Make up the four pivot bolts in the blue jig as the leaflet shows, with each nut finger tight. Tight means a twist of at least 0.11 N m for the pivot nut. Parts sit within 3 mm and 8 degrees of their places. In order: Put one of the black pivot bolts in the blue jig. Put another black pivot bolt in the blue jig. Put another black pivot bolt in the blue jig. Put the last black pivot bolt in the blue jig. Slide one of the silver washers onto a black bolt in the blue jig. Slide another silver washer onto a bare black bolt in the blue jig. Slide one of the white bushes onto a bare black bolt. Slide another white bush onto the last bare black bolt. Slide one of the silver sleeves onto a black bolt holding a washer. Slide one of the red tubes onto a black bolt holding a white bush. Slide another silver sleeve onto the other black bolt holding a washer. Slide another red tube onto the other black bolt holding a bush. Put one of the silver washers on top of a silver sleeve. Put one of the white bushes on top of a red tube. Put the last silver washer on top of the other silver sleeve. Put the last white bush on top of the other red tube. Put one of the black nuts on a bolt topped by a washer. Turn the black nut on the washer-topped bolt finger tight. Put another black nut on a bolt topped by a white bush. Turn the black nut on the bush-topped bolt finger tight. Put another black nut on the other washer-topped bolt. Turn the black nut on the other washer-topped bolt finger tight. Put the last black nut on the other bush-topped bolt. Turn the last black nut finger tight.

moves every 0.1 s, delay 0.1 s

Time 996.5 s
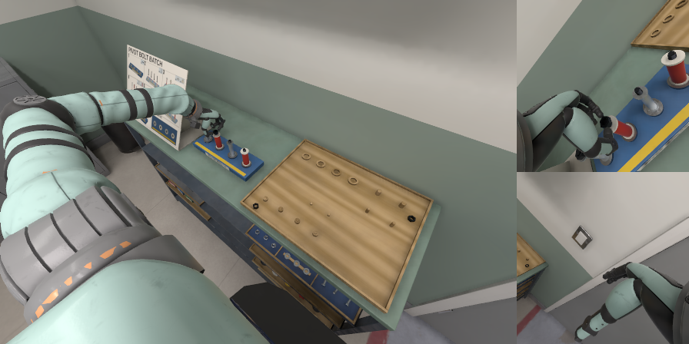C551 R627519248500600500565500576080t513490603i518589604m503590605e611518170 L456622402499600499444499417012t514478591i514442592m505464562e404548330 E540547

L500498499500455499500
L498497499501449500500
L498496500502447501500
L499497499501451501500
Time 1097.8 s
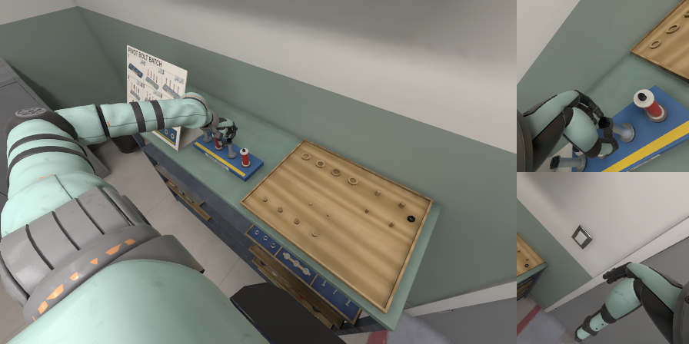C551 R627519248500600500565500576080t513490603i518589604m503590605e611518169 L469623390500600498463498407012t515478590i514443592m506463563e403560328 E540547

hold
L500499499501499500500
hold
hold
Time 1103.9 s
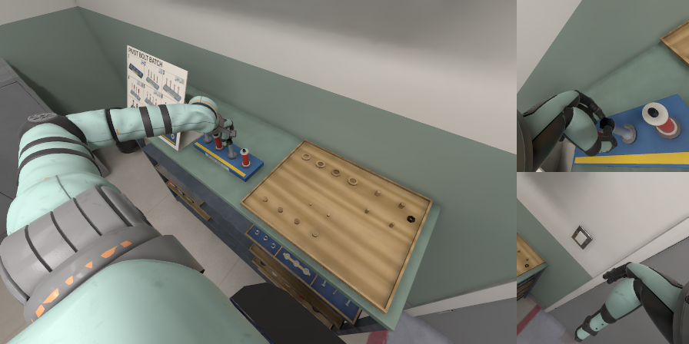C551 R627519248500600500565500576080t513490603i518589604m503590605e611518169 L470623390500600499477499403007t515476591i515449592m506464562e403560328 E540547

Li501505497
L500498499500507500500t500493498i501506498m500500497
L500498499500527500500m500500497
L500499498499543500500
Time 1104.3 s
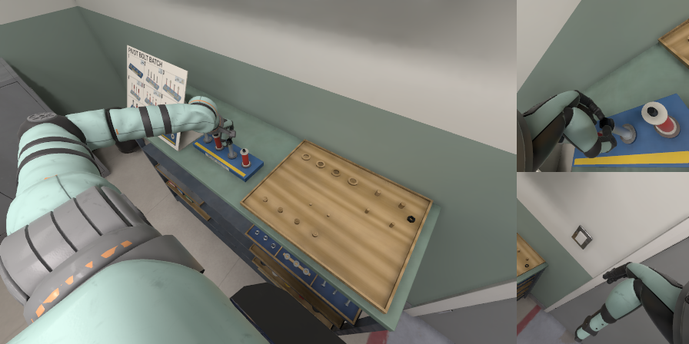C551 R627519248500600500565500576080t513490603i518589604m503590605e611518169 L470623390500600499467499406006t515475590i515449591m506464558e402558328 E540547

L500498499500546500500m500500497e499492500
L499498501501544499500e501517500
L499498501500546499500e507538502
L500498500500551499500i501507497m500500498
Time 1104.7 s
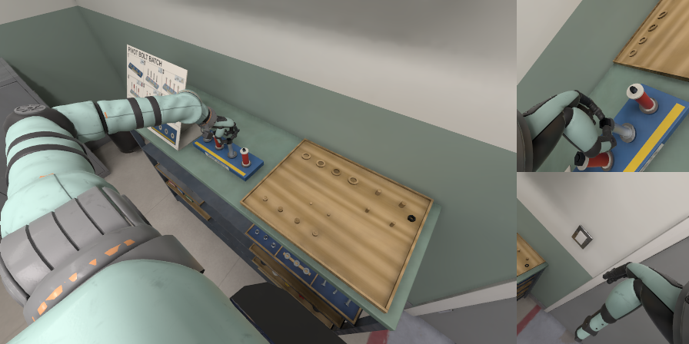C551 R627518247500600500565500576080t513490603i518589604m503590605e611518170 L469622390498600500415498448005t515474590i515449592m506464555e403562328 E540547

L501498498500554499500
L502498497500555499500
L502498497500555500500m500499499
L501498498500554501500
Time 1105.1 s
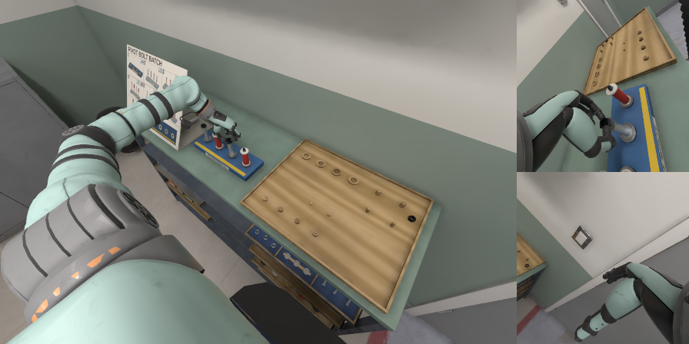C551 R627518247500600500565500576080t513490603i518589604m503590605e611518169 L470623390501600501404500527005t514474590i515449592m506464554e418573336 E540547

L500498499500540501500
L500498499500518501500
hold
hold
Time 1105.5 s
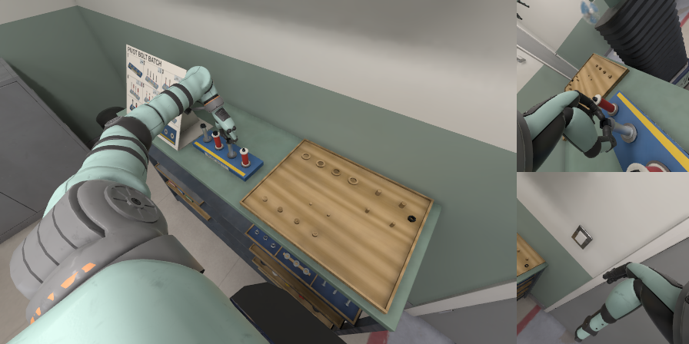C551 R627519247500600500565500576080t513490603i518589604m503590605e611518169 L470623390501600501427500568006t514475591i515449592m506463553e426573341 E540547

hold
Lt501497498i501503498
Lt500500499i500501500
Lt500501500i500499500
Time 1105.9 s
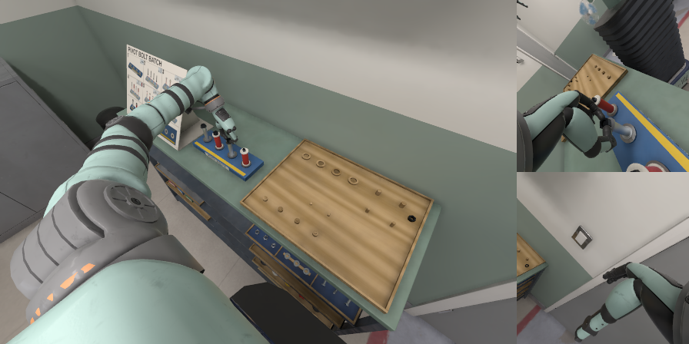C551 R627518247500600500565500576080t513490603i518589604m503590605e611518169 L470623390500600501426500568006t515475591i515449592m506463553e427573341 E540547

Lt500502500i500498500
Lt500503501i500498500
Lt499503501i499497500
Lt499503500i499497500
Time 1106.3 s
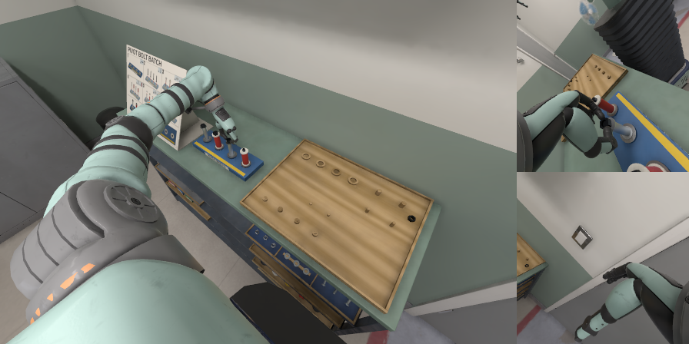C551 R627519247500600500565500576080t513490603i518589604m503590605e611518169 L470622390500600501426500568010t515477591i515447592m506463553e427573341 E540547

Lt499501500i499497500m500500501
Lt500500499m500501505
Lm500501506
L500498499500488500500m500501506
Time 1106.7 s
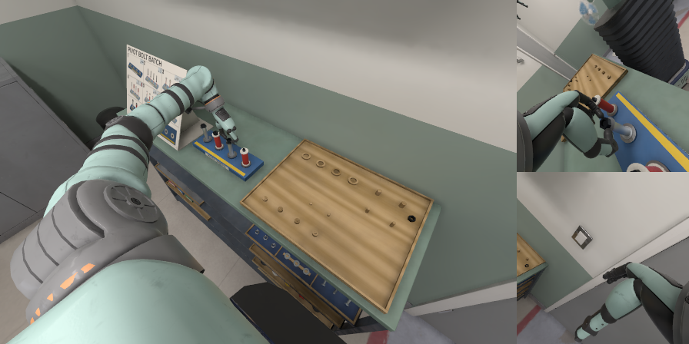C551 R627519247500600500565500576080t513490603i518589604m503590605e611518169 L470622390500600501426500568013t514479591i514444592m506464556e427573341 E540547

L500498499500466500500m499500505
L499498499500451500500
L498498499500446500500
L498498500500445499500
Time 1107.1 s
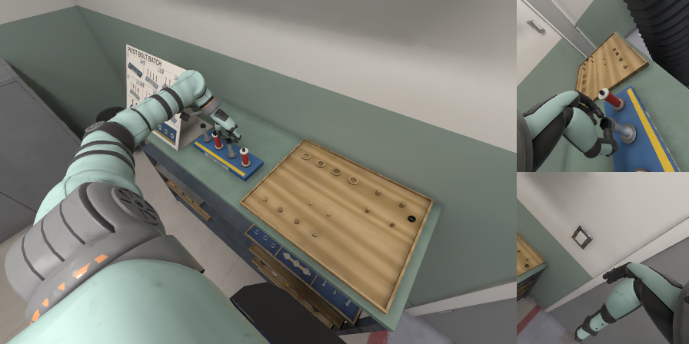C551 R627519247500600500565500576080t513490603i518589604m503590605e611518169 L470623390498600500402498519013t514479590i514443592m505464562e411570332 E540547

L499498500501445499500
L499498500501448500500
L500498499501453499500
L501499497501456499500e495484497
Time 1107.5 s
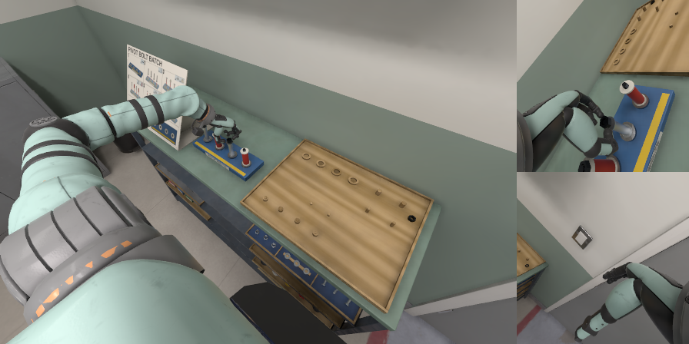C551 R627519247500600500565500576080t513490603i518589604m503590605e611518170 L469623391498600499419497441013t514479590i514443592m505464562e403556328 E540547

L501499497500454499500e498511497
L499497500501453499500
L498496501502468500500
hold
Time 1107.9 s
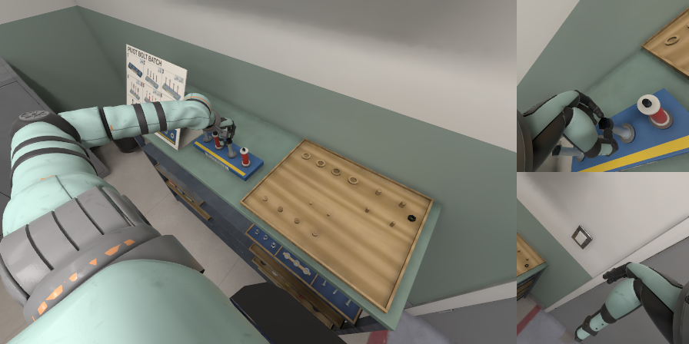C551 R627518247500600500565500576080t513490603i518589604m503590605e611518169 L469622390500600498473499404013t514479590i514443592m505464562e403561328 E540547

hold
hold
Lt501495500i501506499
hold
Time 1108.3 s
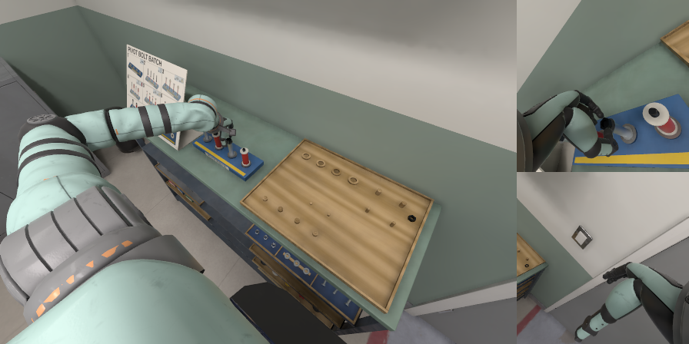C551 R627518247500600500565500576080t513490603i518589604m503590605e611518169 L469622390500600499478499403011t514478590i514444592m505464562e403561328 E540547

hold
Li501505500
Lt499501499i500502499
Lt500498498i501504498m500500499
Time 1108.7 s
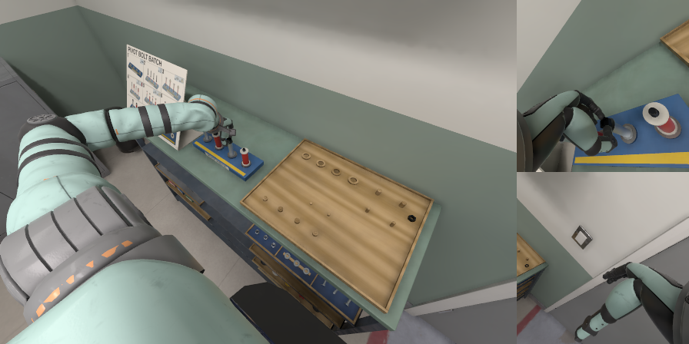C551 R627518247500600500565500576080t513490603i518589604m503590605e611518169 L469622390500600499478499403007t515476591i515449592m505464562e403561328 E540547

Lt500495497i501505496m501500497
hold
L500498499500509500500t501493498i501506498m500500497
L501499498500529500500m500500497
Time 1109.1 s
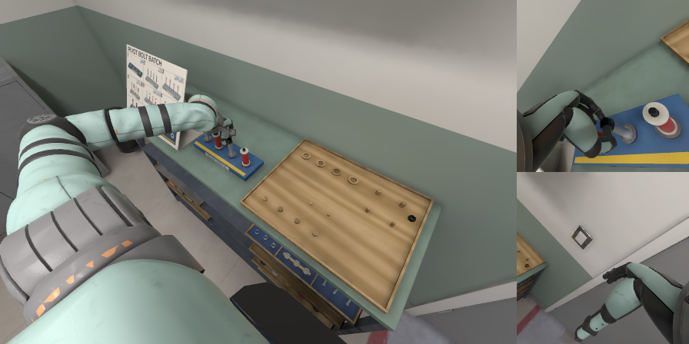C551 R627518247500600500565500576080t513490603i518589604m503590605e611518169 L469622390499600499472499404006t515475590i515449591m506464559e403560328 E540547

L501499498500544500500
L499499500500546499500m500500497e499496499
L499499501500545499500
L500499500500548499500
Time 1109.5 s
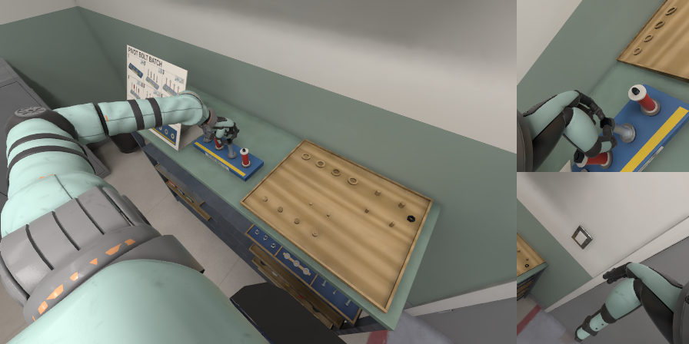C551 R627519248500600500565500576080t513490603i518589604m503590605e611518169 L470623390499600499418498443005t515475590i516449592m505464555e402559328 E540547

L500499499501553499500m500499498
L501499499500555499500
L501499498500555500500
L501499498500555500500
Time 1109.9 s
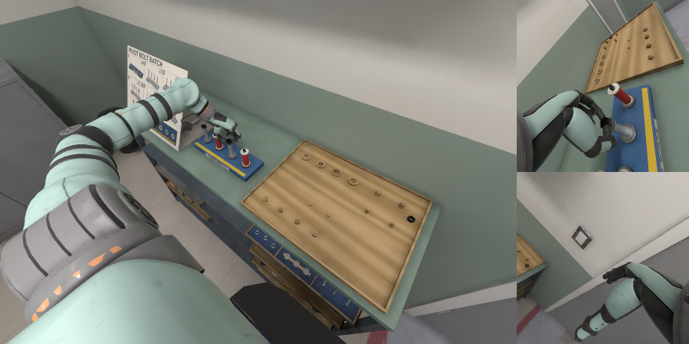C551 R627519248500600500565500576080t513490603i518589604m503590605e611518169 L470623390500600500402500521006t515474590i516449592m505463554e414572334 E540547

L500498498500553501500
L500498498501536501500
hold
L498498499500503502500
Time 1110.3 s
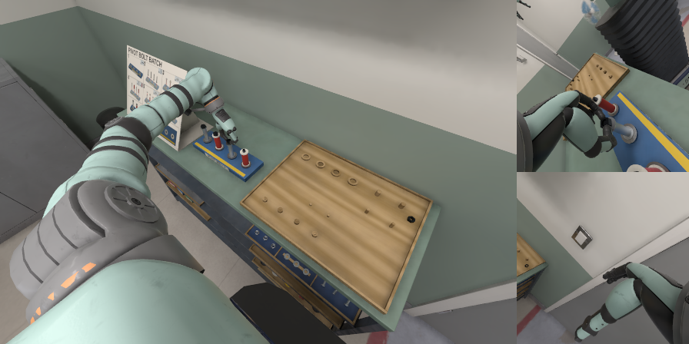C551 R627519247500600500565500576080t513490603i518589604m503590605e611518169 L470623390501600501426501568006t515475590i516449592m505463553e426573341 E540547

hold
hold
Lt500495498m500499499
Lt500498499i500503499
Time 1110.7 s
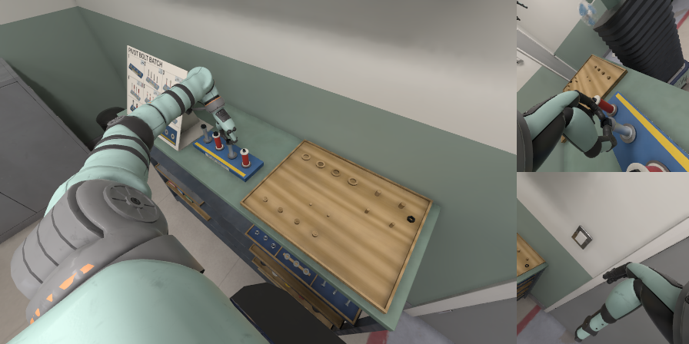C551 R627519247500600500565500576080t513490603i518589604m503590605e611518169 L470623390500600500427500568006t515475590i516449592m505463553e428573342 E540547

Lt500501500i500499500m500501500
Lm500501501
Lt500502500i500498500
Lt500503500i500498500
Lt500504500i500496500
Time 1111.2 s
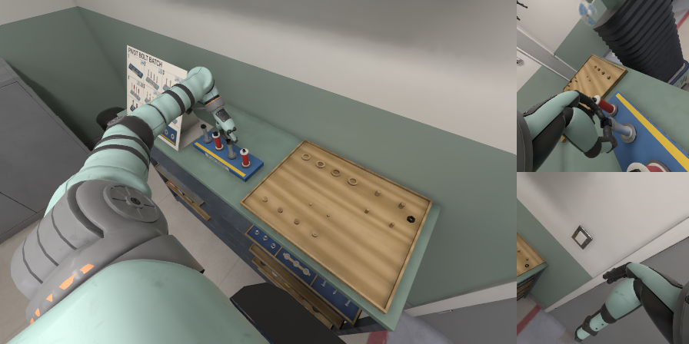C551 R627519247500600500565500576080t513490603i518589604m503590605e611518169 L470623390500600500427500568008t515476590i516447592m505463554e428573342 E540547

Lt500502500
L500499498500499500500i500498500
L500499498500483500500i499498500m500500504
L500498499500461500500t499499500m500500505
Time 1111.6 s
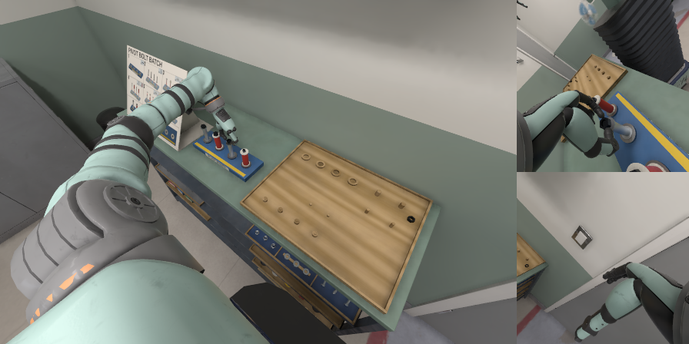C551 R627519247500600500565500576080t513490603i518589604m503590605e611518169 L470623390500600500424500565013t515479590i515444592m505463554e424573340 E540547

L498498500500449500500m500500505
L498498500500446499500m500500505
L498498500501445499500
L499498500501445500500m500500503
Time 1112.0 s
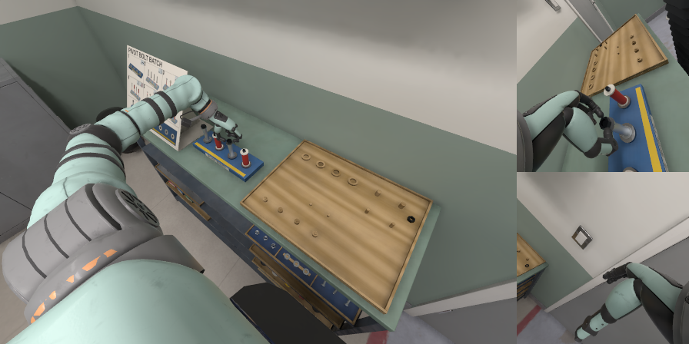C551 R627519247500600500565500576080t513490603i518589604m503590605e611518169 L470623390498600499400498493013t514478590i515443592m505463560e407568330 E540547

L500498499501449500500
L500499498501454499500
L501499497500456498500e497490498
L500499498500453499500
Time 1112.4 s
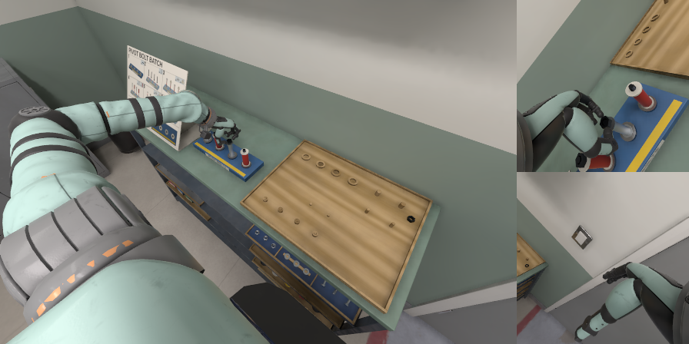C551 R627519248500600500565500576080t513490603i518589604m503590605e611518169 L470624390498600498432498427013t514478590i515443592m505463562e402556328 E540547

L498498500501454500500
L499496500502472500500
hold
hold
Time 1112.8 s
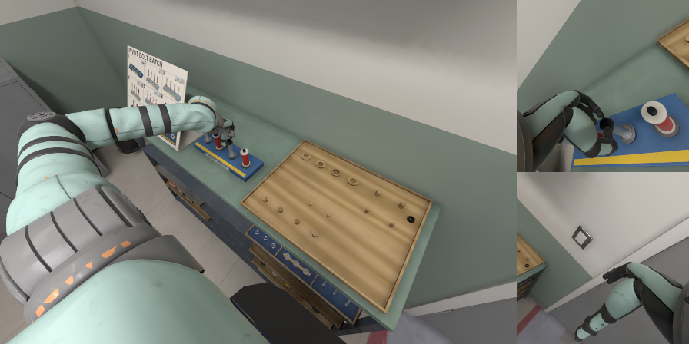C551 R627519248500600500565500576080t513490603i518589604m503590605e611518169 L470623390500600499478499403013t514478590i515443592m505463562e404560328 E540547

Li500501500
Lt500495500i500505500
hold
Li501506500
Li501506500
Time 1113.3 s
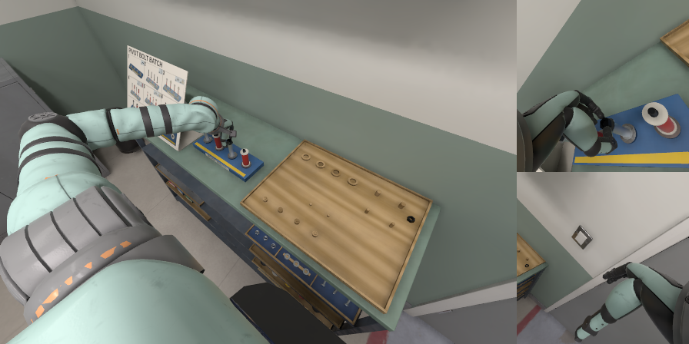C551 R627519248500600500565500576080t513490603i518589604m503590605e611518169 L470623390500600499478499403007t514475591i515446592m505463562e404560328 E540547

Lt500502500i500502499
Lt500499498i500503497m500500498
Lt501495497i501505496m500500497
Lt501494497
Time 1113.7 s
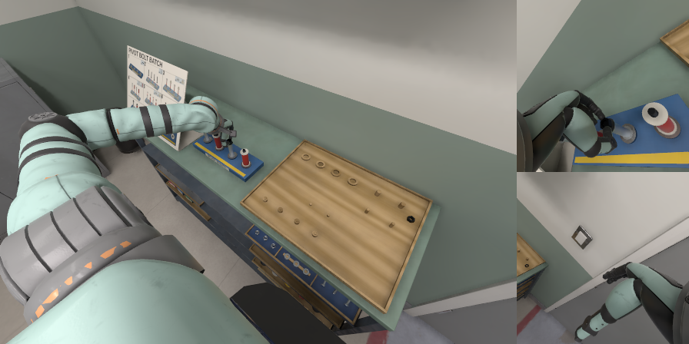C551 R627519248500600500565500576080t513490603i518589604m503590605e611518169 L470623390500600499478499403006t514475590i515449591m505463561e404560328 E540547

L500499499500513500500t501493498i501506498m500500497
L500499499500534500500m500500497e494488496
L499499499500545500500
L499499500500546500500m500500497
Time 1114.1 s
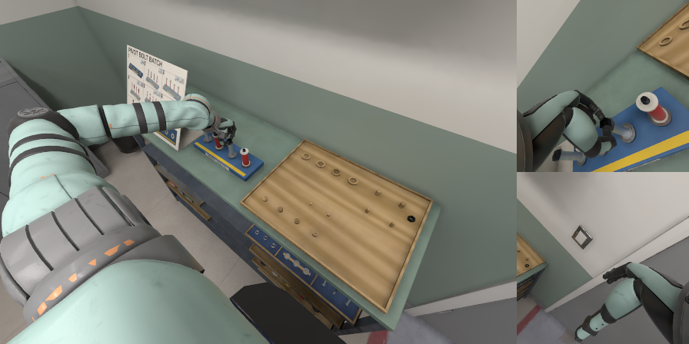C551 R627518247500600500565500576080t513490603i518589604m503590605e611518170 L470622390499600499439498421006t515474590i515449591m505463557e402555328 E540547

L500498501500545499500e503524500
L500498501500548499500
L500499499500553499500m500500498
L501499498500555499500
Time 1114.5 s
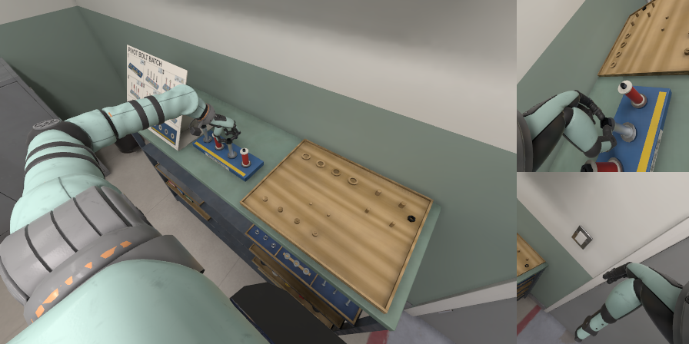C551 R627519247500600500565500576080t513490603i518589604m503590605e611518169 L470623390499600500401499483006t515474590i515449592m505463555e407568330 E540547

L502499497500555499500
L501499498500555500500m500499498
L500499498500551501500
L500498498500531501500
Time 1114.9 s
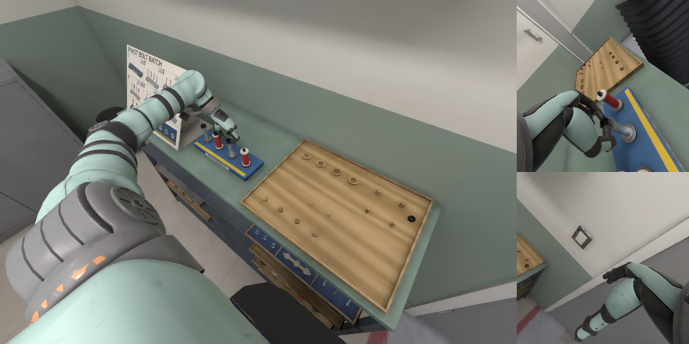C551 R627519247500600500565500576080t513490603i518589604m503590605e611518169 L470623390501600501421500561006t515474590i515449592m505462553e424573340 E540547

hold
L499498498500502501500
hold
hold
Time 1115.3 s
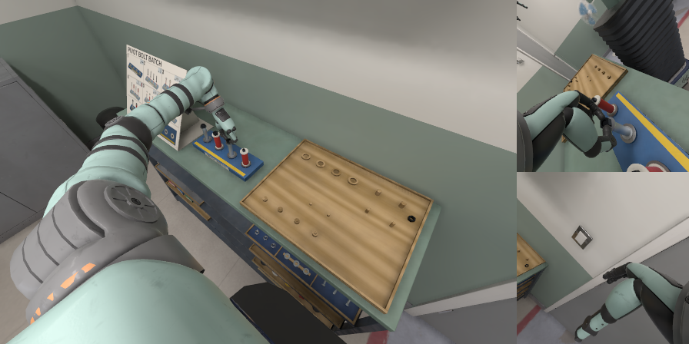C551 R627519247500600500565500576080t513490603i518589604m503590605e611518169 L470623390501600501427500568006t515474590i515449592m505462552e427573341 E540547

Lt500495498i501505498
Lt500498499i500502499
Lt500501500i500499500
hold
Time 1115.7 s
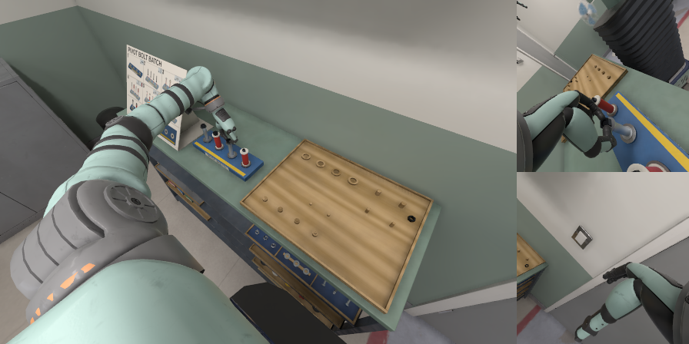C551 R627519247500600500565500576080t513490603i518589604m503590605e611518169 L470623390500600501427500568007t515475590i515448592m505462552e427573341 E540547

Lt500502500i500498500
Lt500503500i500498500
Lt500505501i500496500
Lt500502500m500500501
Lm500501505
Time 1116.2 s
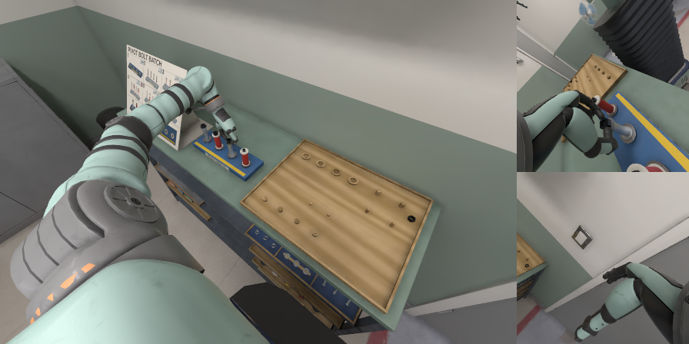C551 R627519247500600500565500576080t513490603i518589604m503590605e611518169 L470623390500600501427500568013t515479591i515445592m505462552e427573341 E540547

Lm500502506
L499499499500497500500m500501506
L499499499500479500500m500500505
L500498500500458500500m500500504
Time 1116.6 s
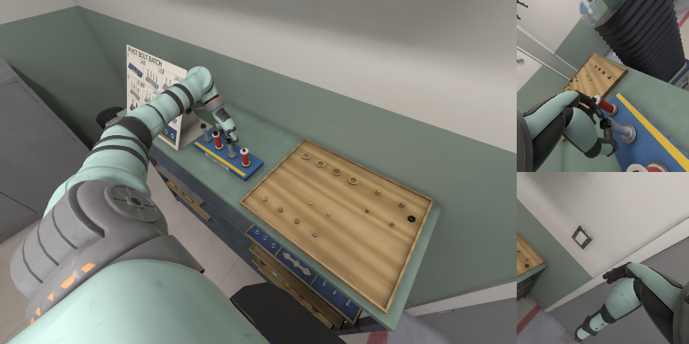C551 R627519247500600500565500576080t513490603i518589604m503590605e611518169 L470623390500600501422500563012t515479591i515443592m505464559e423573339 E540547

L499498500500448500500m500500503
L498498499500446500500
L498497500501445499500
L499497500501445499500
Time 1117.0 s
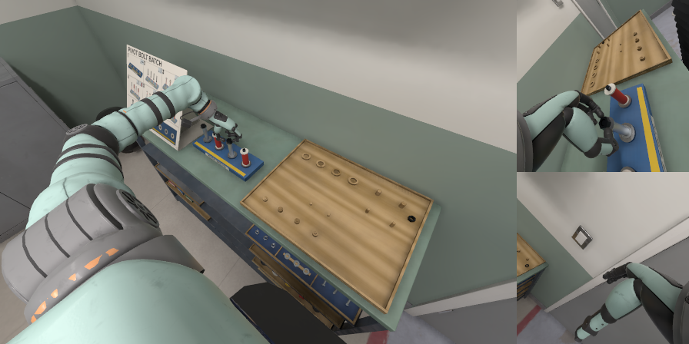C551 R627519247500600500565500576080t513490603i518589604m503590605e611518169 L470623390498600500401498489013t515479590i515443592m505464562e406567329 E540547

L500498499501450499500e485464493
L501499498501455499500
L501499497500455499500e498497498
L500498498500451499500
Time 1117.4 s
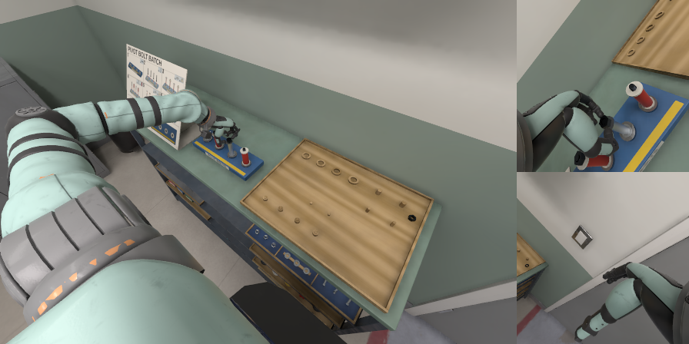C551 R627518247500600500565500576080t513490603i518589604m503590605e611518169 L469623390498600498435498424013t515479590i515443592m505464562e402556327 E540547

L499497500501457499500
L499497501502478500500
L500498500
hold
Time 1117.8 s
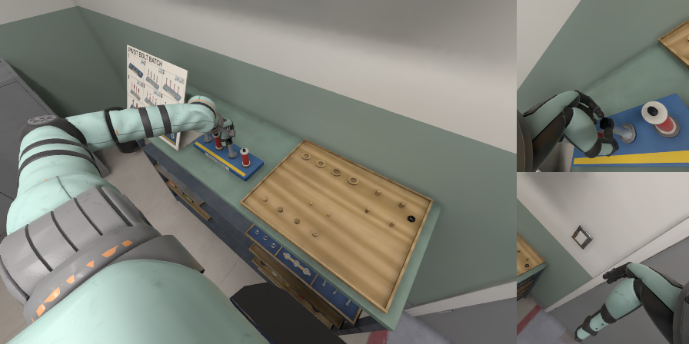C551 R627519247500600500565500576080t513490603i518589604m503590605e611518169 L470623390500600499478499402013t515479590i515443592m505464562e403562328 E540547

hold
Lt500495500i500505500
L499498499
Li500506500
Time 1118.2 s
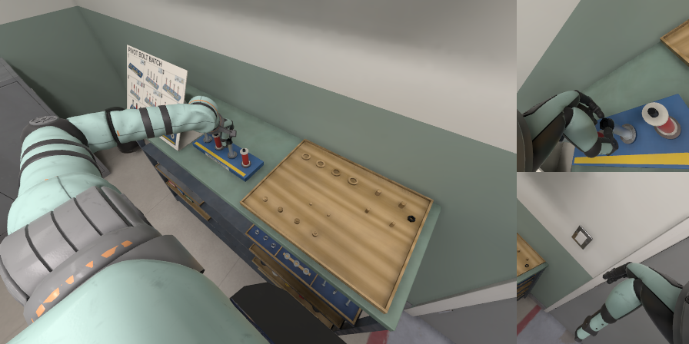C551 R627519247500600500565500576080t513490603i518589604m503590605e611518169 L470623390500600499478499403008t515476591i515447592m505464562e403562328 E540547

Lt500497500i501506500
Lt500501499i501502499
Lt500498498i501503497m500500499
Lt500495497i501505496m500500497
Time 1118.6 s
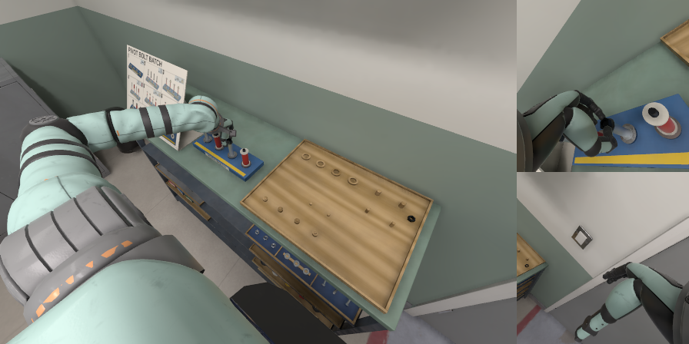C551 R627519247500600500565500576080t513490603i518589604m503590605e611518169 L469623390500600499478499403007t515476590i515449592m505464562e403562328 E540547

Lt500494497
L500498499500509500500t501493498i501507498m500500497
L500499498500529500500m500500497
L500499498499544500500i501507497e495485497
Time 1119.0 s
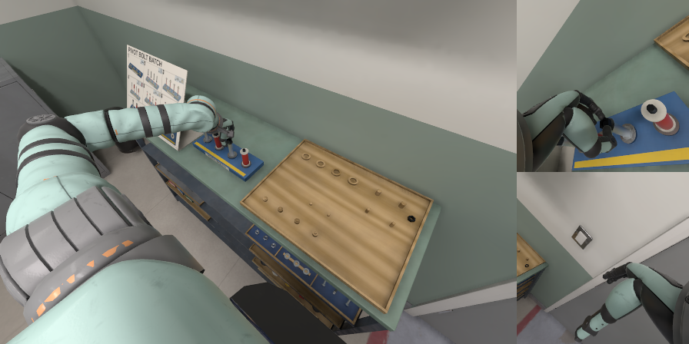C551 R627519247500600500565500576080t513490603i518589604m503590605e611518169 L470623390499600499458499409006t515475590i515449592m505464558e402559327 E540547

L499499499500547500500m500500497
L499499501501545499500t500493497
L500498501500548499500
L501498499499552499500m500500498
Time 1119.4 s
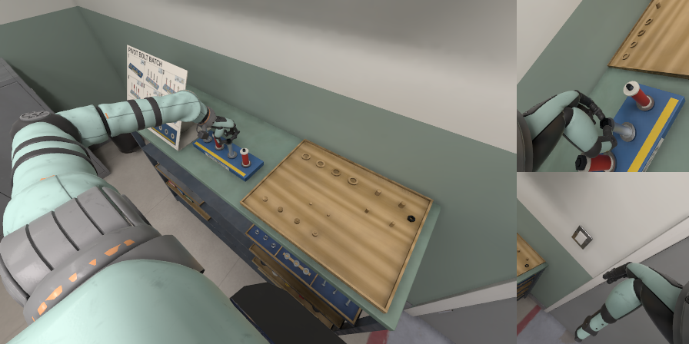C551 R627519248500600500565500576080t513490603i518589604m503590605e611518169 L469623390498600500408498460006t515475590i515450592m505464556e404563328 E540547

L502499498500554499500
L502499498500555499500
L501498498499555500500m500499499
L501498498500553500500
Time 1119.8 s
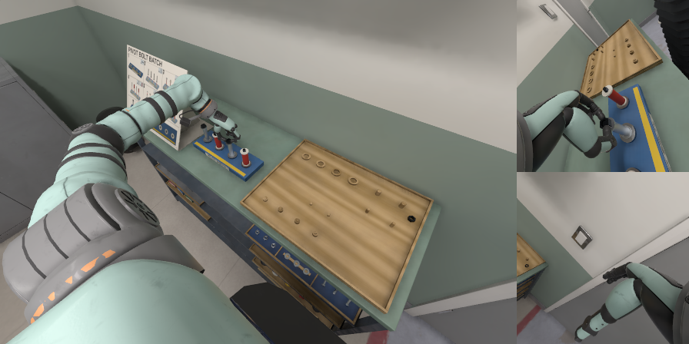C551 R627519247500600500565500576080t513490603i518589604m503590605e611518169 L470623390500600501409500541006t515475590i515450592m506463554e419572337 E540547

L501498498500536500500
L500498499500514501500
hold
hold
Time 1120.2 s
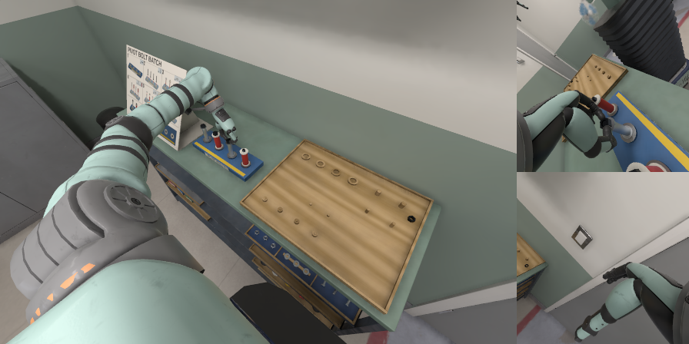C551 R627519247500600500565500576080t513490603i518589604m503590605e611518169 L470623390501600501427500568006t515475590i515450592m505463553e427573341 E540547

Lt501494497i501506497m500500499
Lt500497499i500503499
Lt500501500i500499500m500500501
Lm500500501
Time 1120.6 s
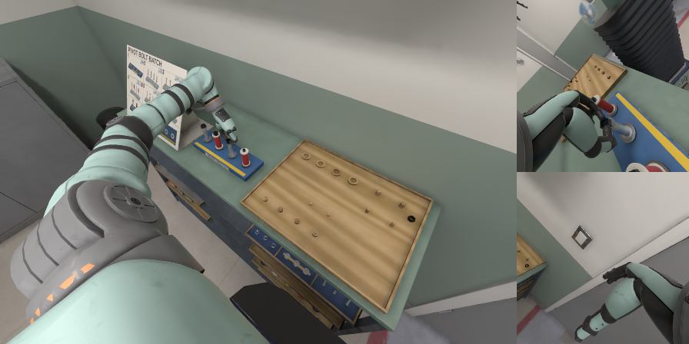C551 R627519247500600500565500576080t513490603i518589604m503590605e611518169 L470623390501600501427500568007t515475591i515449592m506463553e427573341 E540547

Lt500502500i500498500
Lt500503500i500498499
Lt500504500i500496499
Li500497500
L500498499500499500500t499500500
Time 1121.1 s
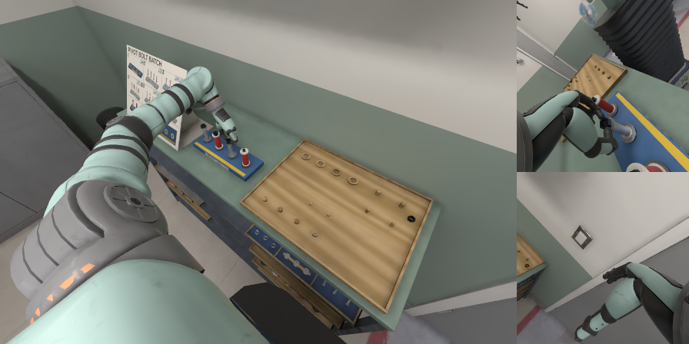C551 R627519247500600500565500576080t513490603i518589604m503590605e611518169 L470623390500600501427500568012t515479591i515445591m505463554e427573341 E540547

L500499499500483500500i499498500m500501504
L499499499500461501500m500501506
L498498499500449500500m500501506
L498498499500446499500m500500505
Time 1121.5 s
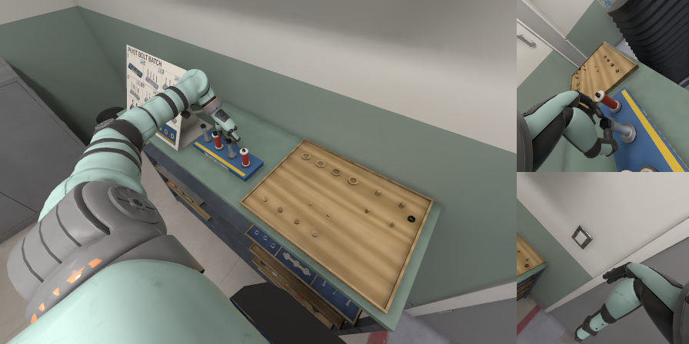C551 R627519247500600500565500576080t513490603i518589604m503590605e611518169 L470623390499600500406499535012t514479591i514443591m505464558e414572334 E540547

L498498500500446499500
L499498500501445500500
L500498500501448500500
L501498498501454499500
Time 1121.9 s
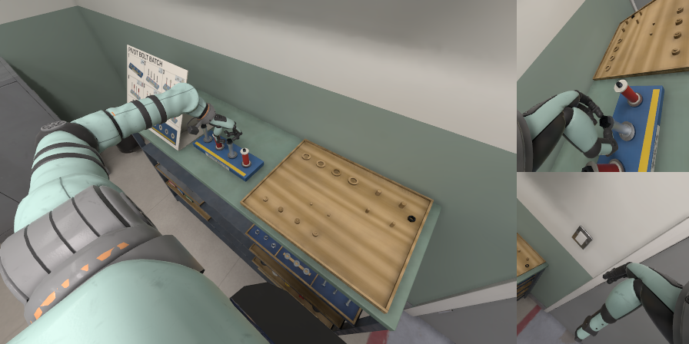C551 R627519247500600500565500576080t513490603i518589604m503590605e611518169 L470623390497600499412497453013t514478591i514443591m505464562e403559328 E540547

L501498497500456499500e497490498
L500498498500453499500e498515497
L498498500502455499500
L499497501502472500500m500500501
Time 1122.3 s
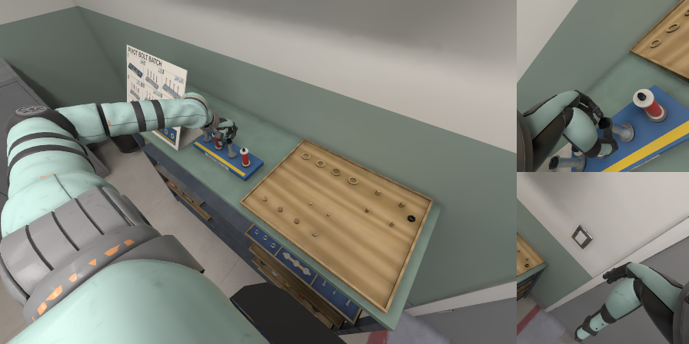C551 R627518247500600500565500576080t513490603i518589604m503590605e611518169 L469623390500600498463498407013t514478591i514443591m505464562e402559328 E540547

hold
hold
hold
Lt500497500i500503500
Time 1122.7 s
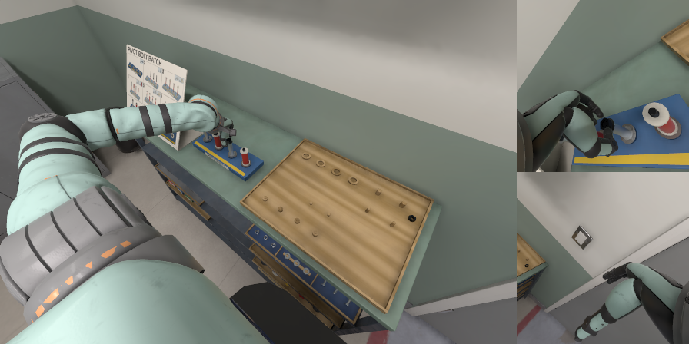C551 R627518247500600500565500576080t513490603i518589604m503590605e611518169 L469623390500600499478499402012t514478591i514443591m505464563e403560328 E540547

Lt501495500i501505500
hold
Li501505500
Lt500503500i500503500
Lt500501499i500502499m500500499
